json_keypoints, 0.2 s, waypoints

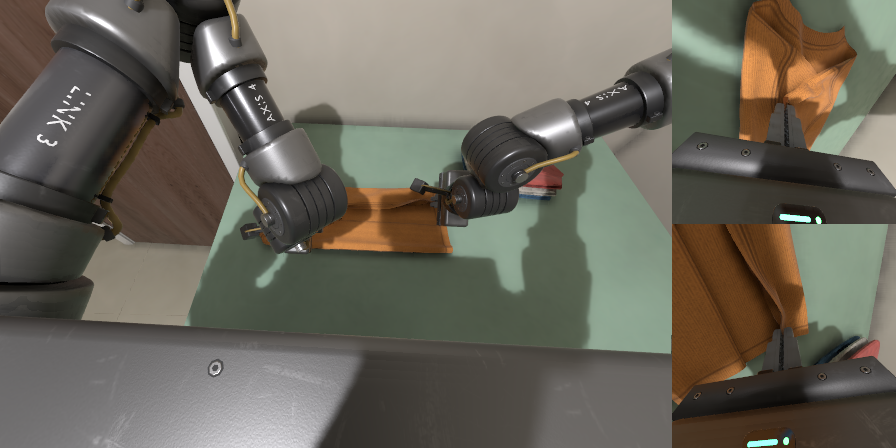R 494 -221 27, 54 0 -84, 84 0 54, 3. L 410 86 34, 50 0 -87, 87 0 50, 3. Base. Camera 118 3 529, 51 3 -86, 5 -100 0
{"right": {"points": [428.9, -220.6, 128.1, 484.7, -221.1, 21.3, 503.6, -221.0, 33.6]}, "left": {"points": [350.1, 86.1, 137.9, 419.8, 86.0, 39.6, 400.3, 86.1, 28.4]}, "base": [0.0, 0.0, 0.000]}

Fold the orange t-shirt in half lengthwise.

{"right": {"points": [423.9, -219.9, 126.9, 480.9, -220.4, 20.8, 497.7, -220.3, 31.7]}, "left": {"points": [348.1, 85.8, 137.7, 416.9, 85.8, 38.8, 399.5, 85.9, 28.8]}, "base": [-0.1, 0.0, 0.000]}
